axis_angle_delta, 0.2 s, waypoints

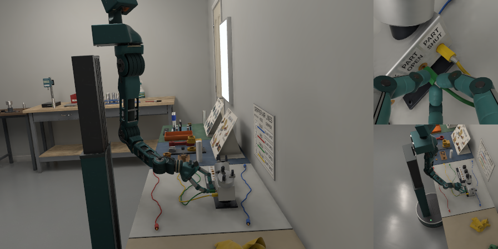R 378 -198 70, 65 -33 -68, -75 -16 -64, 9, tips 0 -17 152, 9 5 149, -10 6 150. Base. Camera 159 -1512 646, 10 97 -20, 99 -12 -6

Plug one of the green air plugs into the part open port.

position: 1.1 -0.1 0.1; rotation: -0.28 -0.74 0.61 0.2; gripper: 0.0; thumb: 0.0 0.0 0.0; index: -1.2 -0.7 -0.8; middle: 1.3 -0.8 -0.8
base: 0.0 0.0 0.0
